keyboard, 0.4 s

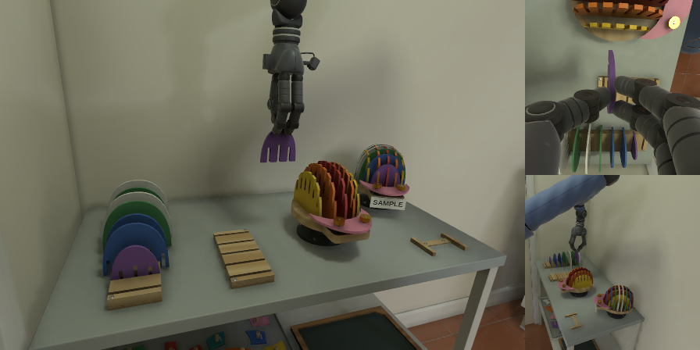R 50 125 736, 1 100 -6, 32 -6 -94, 0, tips 0 -12 176, 15 10 178, -15 11 177. Camera 1216, 2 32 95, 100 -5 0

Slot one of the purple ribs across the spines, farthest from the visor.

> d73 f3 w74 k1
